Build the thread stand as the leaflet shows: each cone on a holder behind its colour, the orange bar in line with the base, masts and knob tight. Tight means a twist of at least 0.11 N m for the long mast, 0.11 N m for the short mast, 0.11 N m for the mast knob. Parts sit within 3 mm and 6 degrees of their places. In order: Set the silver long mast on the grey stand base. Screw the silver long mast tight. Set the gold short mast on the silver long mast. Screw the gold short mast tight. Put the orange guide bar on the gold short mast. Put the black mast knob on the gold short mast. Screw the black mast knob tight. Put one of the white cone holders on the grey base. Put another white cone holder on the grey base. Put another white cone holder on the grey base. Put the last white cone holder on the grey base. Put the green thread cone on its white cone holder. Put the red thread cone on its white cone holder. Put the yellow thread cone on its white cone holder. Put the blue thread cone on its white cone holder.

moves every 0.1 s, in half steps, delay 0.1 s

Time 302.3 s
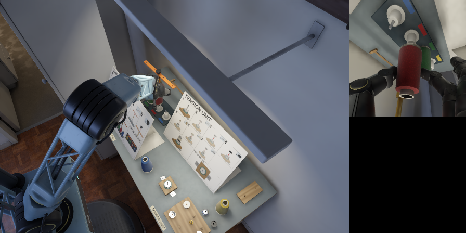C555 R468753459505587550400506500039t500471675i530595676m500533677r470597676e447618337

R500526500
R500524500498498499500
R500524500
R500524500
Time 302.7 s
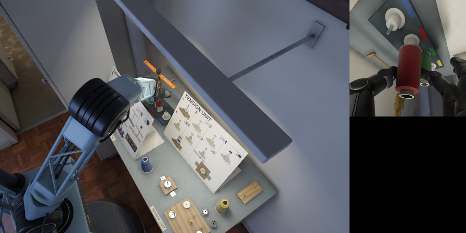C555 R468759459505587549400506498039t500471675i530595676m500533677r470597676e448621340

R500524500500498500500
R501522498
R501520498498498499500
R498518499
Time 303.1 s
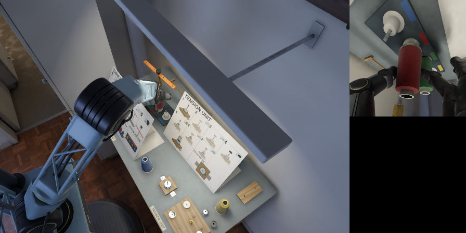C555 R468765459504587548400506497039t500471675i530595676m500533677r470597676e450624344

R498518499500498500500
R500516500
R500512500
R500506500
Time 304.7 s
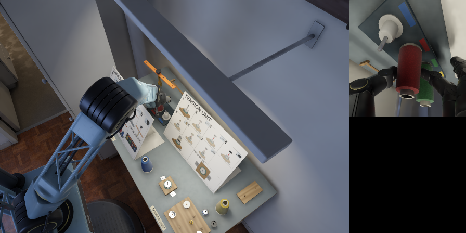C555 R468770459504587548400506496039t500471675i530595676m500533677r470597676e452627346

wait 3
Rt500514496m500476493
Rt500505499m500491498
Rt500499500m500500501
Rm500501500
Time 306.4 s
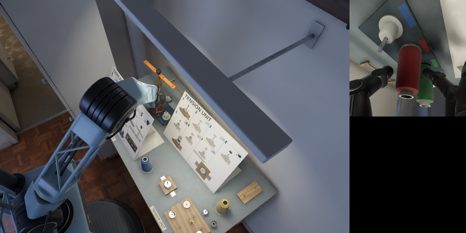C555 R468770459504587548400506496060t500458676i530617664m500541678r470620661e452626346

Ri500507494
Ri500503497
Ri500504497
R500498500
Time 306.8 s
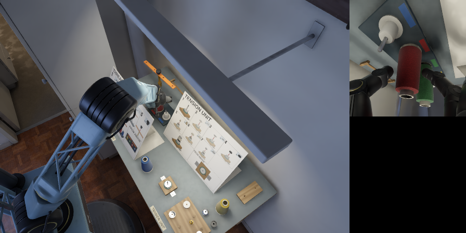C555 R468770459504587548400506496059t500458676i530623659m500540679r470624657e452626346

R500490497499502502500i500503497
R500480493
R500476490496502502500
R499474487494504505500
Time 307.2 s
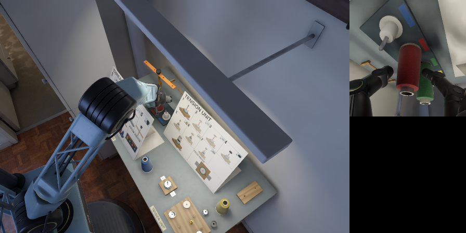C555 R468768458504588548400506497059t500458676i530625657m500540679r470624657e451625344

R500468483490508507500
R503456475489512509500
R508438469486516509500
R517426463483520510500
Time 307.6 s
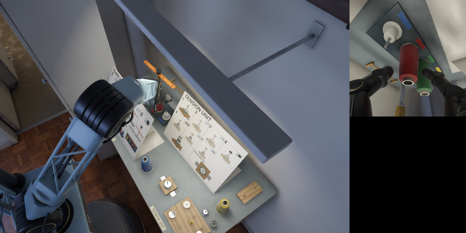C555 R468760453502591541400501504059t500458676i530625657m500540679r470624657e449620338

R524424460481524509500
R529428460482528504500
R537432455486532499500
R544438450491534496500
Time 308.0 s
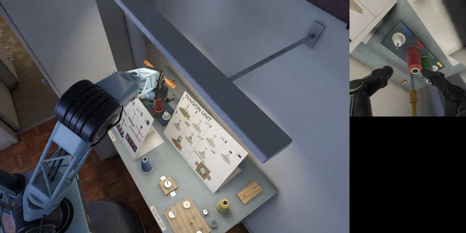C555 R473746446504595531402497520059t500458676i530625657m500540679r470624657e443614334

R549450442496532492500
R550466435501528488500
R552482422509526484500
R559494409514524481500
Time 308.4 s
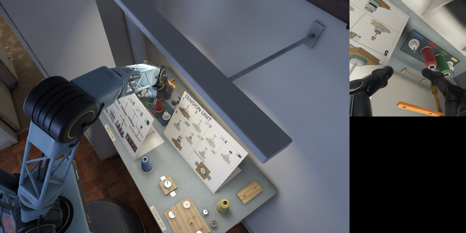C555 R484735432517595526410504544059t500458676i530625657m500540679r470624657e429604326

R566504399514520481500
R570512397513516482500
R571520398508512486500
R570522397501508488500
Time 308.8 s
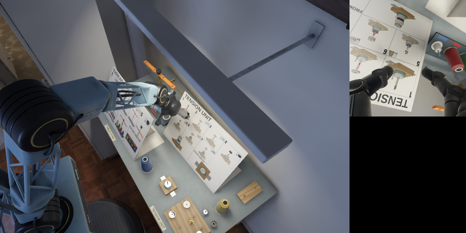C555 R498737411533589532418510556059t500458676i530625657m500540679r470624657e423599319

R568522396495506489500
R565522394493504490500
R563522393491504491500
R562524394492504494500
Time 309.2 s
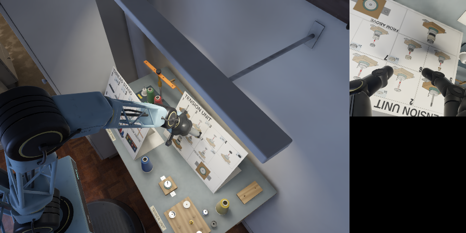C555 R513742389540587529421517559059t500458676i530625657m500540679r470624657e425600314

R562524394492504494500
R565524394492504497500
R562524397494504498500
R564524398496502499500
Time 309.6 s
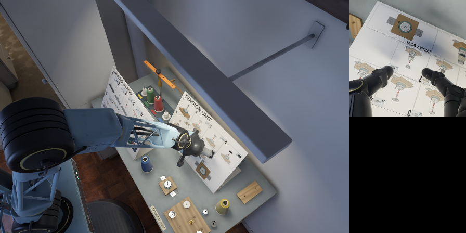C555 R524746370543587524423522559059t500458676i530625657m500540679r470624657e430601308

R564524398497502500500e543520447
R565526397499502502500e543524445
R563528403500502503500e546530437
R559530409503502507500e547534432
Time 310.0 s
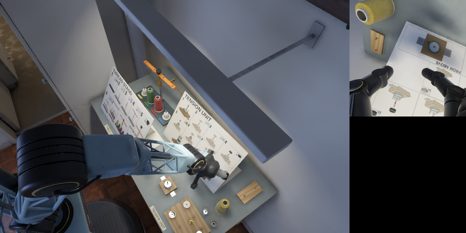C555 R540752345542588521423522560059t500458676i530625657m500540679r470624657e442607293

R548530421504502508500e544534433
R534530436504500508500e538534434
R520526448504500508500
R511524461503502507500
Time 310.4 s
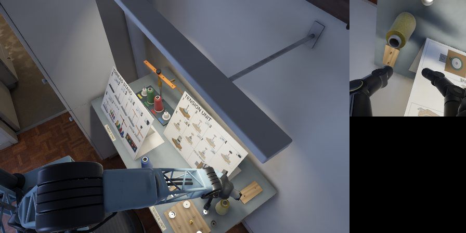C555 R549759330537590523422516561059t500458676i530625657m500540679r470624657e450614279

R504514481502502504500
R501504496
hold
hold
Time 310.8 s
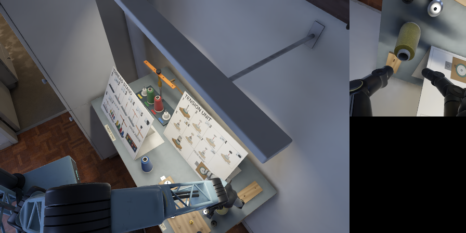C555 R550761326535590524423513562059t500458676i530625657m500540679r470624657e451616276

hold
R500500500
R499506494
R502516484502502504500
R500526473503502507500
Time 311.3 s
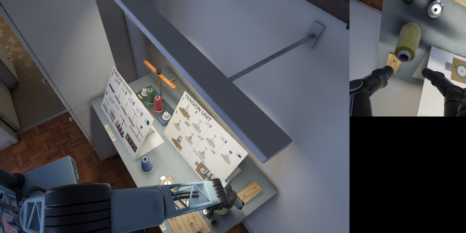C555 R549762325535590524423513562059t500458676i530625657m500540679r470624657e451616275

R495532469504502508500
R490532473504502508500t500503500m500497500
R488526479503502507500i500499501m500494499r500499501
R491516486t500501500i500500501m500498500r500500499
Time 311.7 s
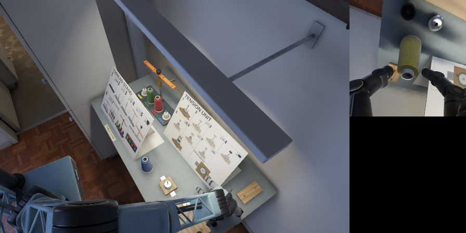C555 R548768319530592526423507564057t500459676i530625657m500539679r470624657e455621269

R491510491t500501500m500499500
R495506494502502501500t500506499i500497502m500492498r500498501
Rt500501500i500499500m500499500r500501499
Rt500502500i500502498r500501500
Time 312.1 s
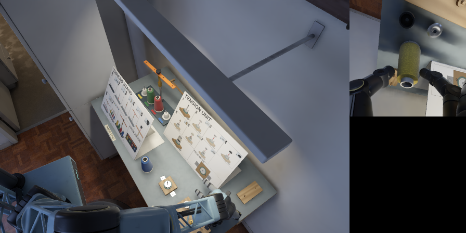C555 R547770318529592527424506564048t500462676i530622660m500533677r470623658e455622266

Rt500501500i500505496m500501501r500502499
Rt500505500m500495500
Rt500508500m500495500
Rt500505500m500495500
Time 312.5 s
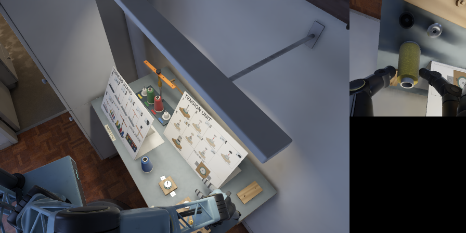C555 R547770318529592527424505564045t500464676i530624658m500532678r470625657e455622266

Rt500505500m500499500
Rt500505500
Rt500507498i500499501m500489497r500497502
Rt500514496i500495504m500476492r500493506
Rt500519493i500492506m500467487r500493506
Rt500518494i500493506m500470489r500492506
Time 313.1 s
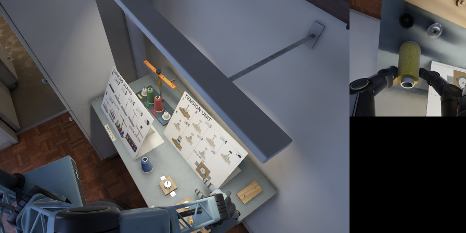C555 R547770318529592527424505564036t500470676i530623658m500529678r470622659e455622266

R500500500i500492506r500492506
Ri500492506m500472490r500492506
Rt500517495i500492506m500473491r500492505
R500498500t500516495i500492505m500474491r500492505
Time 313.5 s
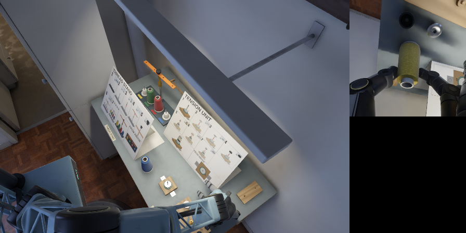C555 R547770318529592527424505564035t500470676i530612667m500529678r470612667e455622266

R499482502i500492505r500492505
R496464505498500499500r500492505
R484448515497502498500i500494503m500475491r500492504
R473442527498506496500
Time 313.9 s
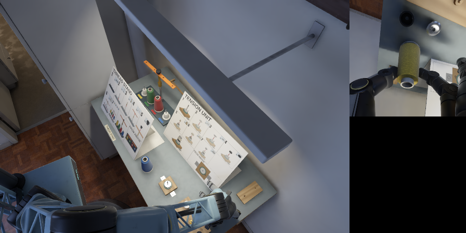C555 R546766318530592526424506565035t500470676i530604672m500529678r470602673e451618268

R457444545496510495500
R447452560497512493500t500515495i500496502r500496501
R441458578499514492500
R440462583500516493500i500496502r500498501e439454584
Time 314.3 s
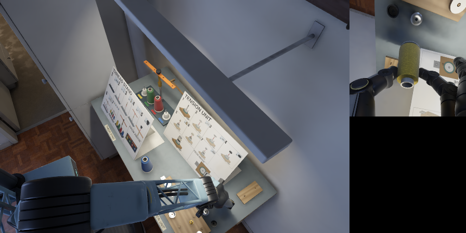C555 R539756327535591523428510569035t500470676i530600674m500529678r470597675e442609279

R440464590504516495500e444464570
R440466593508516496500e447470563
R442468596511516498500e449474560
R445472596512516501500e455480552
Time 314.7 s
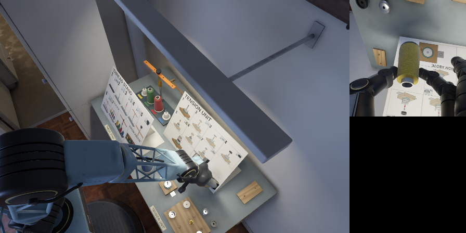C555 R526748345541589521438511577035t500470675i530596676m500529678r470595676e430600295

R446474594512514504500
R447472597514512505500
R442470604514512508500
R441472605515514511500
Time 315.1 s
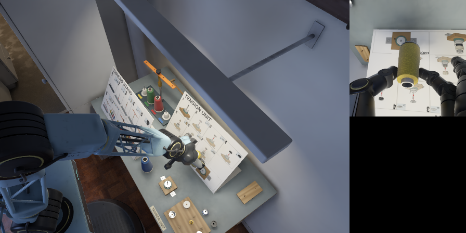C555 R513741368542587525447502585035t500470675i530596676m500529678r470595676e418596308

R442472607516512512500
R441472605516510512500
R439474604515510511500
R435476603515508511500
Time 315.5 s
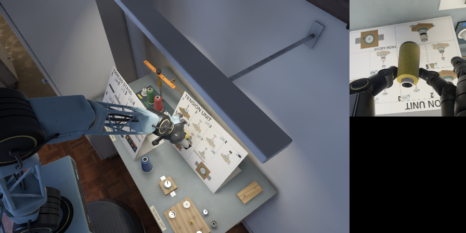C555 R501736391538587530456488589035t500470675i530596676m500529678r470595676e413595313

R433478602513508512500
R433478599512506511500
R430480603510504510500
R427482600510504510500
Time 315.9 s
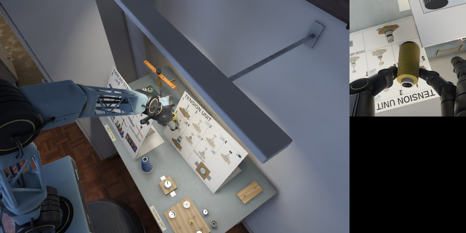C555 R486731412533587536462478590035t500470675i530596676m500529678r470595676e410595319

R428482599510506510500
R428482599510506510500
R429484602509504509500
R430486600507506510500
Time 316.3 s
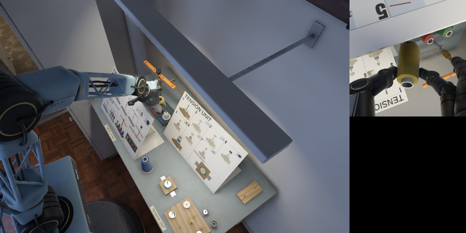C555 R471727434529587540468469590035t500470675i530596676m500529678r470595676e407596327

R432490601505508511500
R434492601500510510500
R437496597496510509500
R440498593493512507500
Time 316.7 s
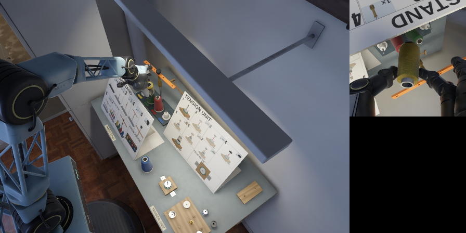C555 R458726452525588540476466591035t500470675i530596676m500529678r470595676e407598336

R444502588489514505500
R451506578488514503500
R463508565486512502500
R473508547487510501500
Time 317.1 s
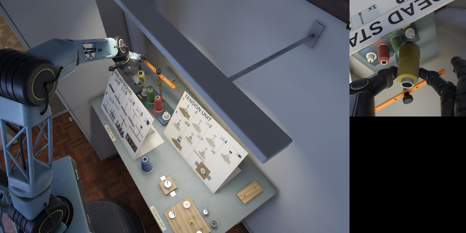C555 R446727472525593528487474596035t500470675i530596676m500529678r470595676e405607356

R483508534490508497500
R490506517494504498500
R496502505
R501498498
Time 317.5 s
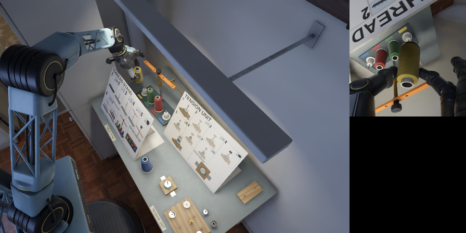C555 R442728479527594521492481598035t500470675i530596676m500529678r470595676e404610363

hold
R499502502500500500500
R497510510493502500500
R498520523486506499500
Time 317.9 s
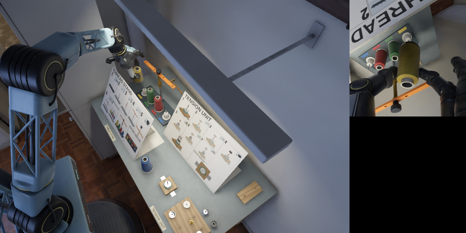C555 R442728479527594520492481598035t500470675i530596676m500529678r470595676e404611365

R499534536478508499500
R502544541474510498500
R508548540474512496500
R511550535475512494500
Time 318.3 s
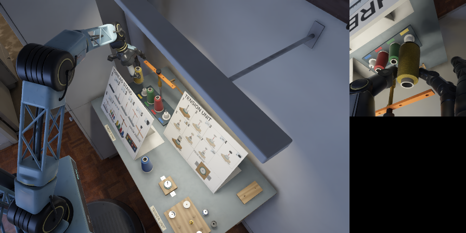C555 R443736486528596503498498600035t500470675i530596676m500529678r470595676e406625382

R511546525479510492500
R510540517484508491500
R506530509490506493500
R505522504
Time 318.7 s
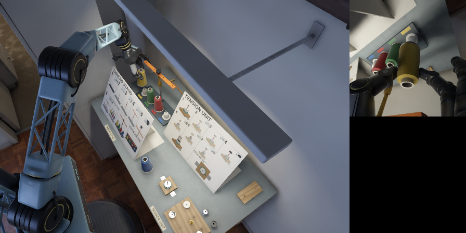C555 R445745490532594487506512599035t500470675i530596676m500529678r470595676e405639394

R503520500500500497500
R498522496502498497500
R495526496505498496500
R496524495508498496500
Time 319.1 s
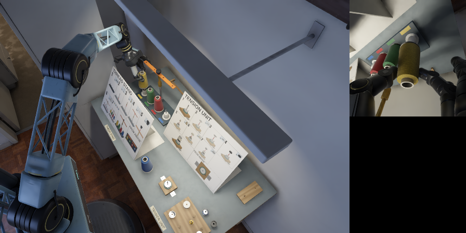C555 R445750490534593487506512599035t500470675i530596676m500529678r470595676e404640395

R497524493508498496500
R497524493505498496500
R496524495505498496500
R498522496505498496500
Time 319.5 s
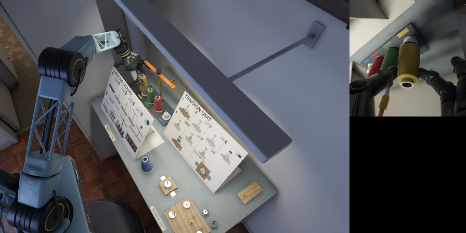C555 R445755490537593491505508600035t500470675i530596676m500529678r470595676e403638394

R498518496
R498520496503500500500
R498520499503500500500
R498518499
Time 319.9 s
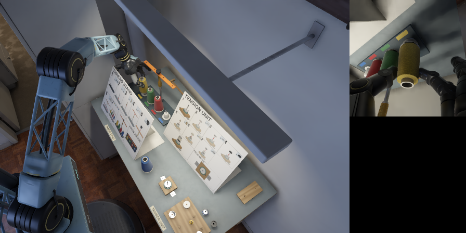C555 R444761489539592494505505600035t500470675i530596676m500529678r470595676e401638395

R498516499500498500500
R501514498
hold
hold
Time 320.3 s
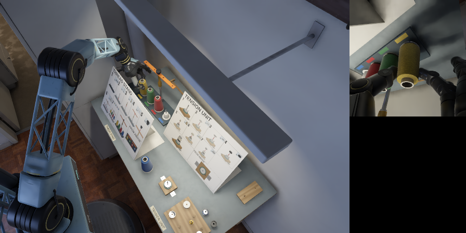C555 R444764489539592494504505600035t500470675i530596676m500529678r470595676e402639396

R500498500
hold
R500500500
R500504500
R500508500
R500510500
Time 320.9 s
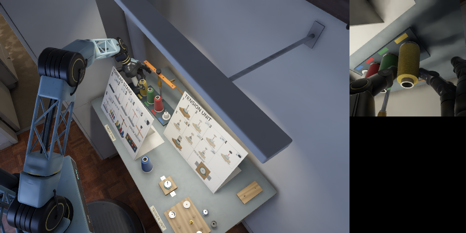C555 R444764489539592494504505600035t500470675i530596676m500529678r470595676e402640396

R498510499
R500510497
R500498500
R500498500
